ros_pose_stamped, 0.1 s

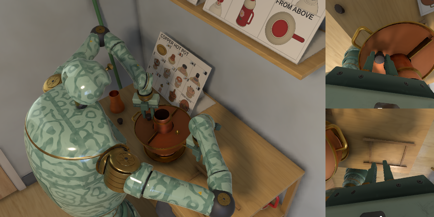R 403 -229 190, 1 0 -100, 34 -94 0, 19. L 377 112 180, 0 -1 -100, 70 -71 1, 28. Base. Camera -120 -834 1309, 36 60 -72, 81 -58 -7
right_pose: {position: {x: 0.4033, y: -0.2293, z: 0.1895}, orientation: {x: -0.985, y: -0.172, z: -0.007, w: 0.001}}
right_gripper: {position: 0.0186}
left_pose: {position: {x: 0.3774, y: 0.1123, z: 0.1800}, orientation: {x: 0.925, y: 0.380, z: -0.001, w: 0.007}}
left_gripper: {position: 0.0283}
base: {forward: 0.0000, left: 0.0000, turn_left: 0.000}

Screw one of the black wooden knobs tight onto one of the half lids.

right_pose: {position: {x: 0.4032, y: -0.2291, z: 0.1896}, orientation: {x: -0.985, y: -0.172, z: -0.007, w: 0.001}}
left_pose: {position: {x: 0.3774, y: 0.1114, z: 0.1796}, orientation: {x: 0.979, y: 0.201, z: 0.000, w: 0.010}}
left_gripper: {position: 0.0203}
base: {forward: 0.0001, left: -0.0001, turn_left: 0.000}
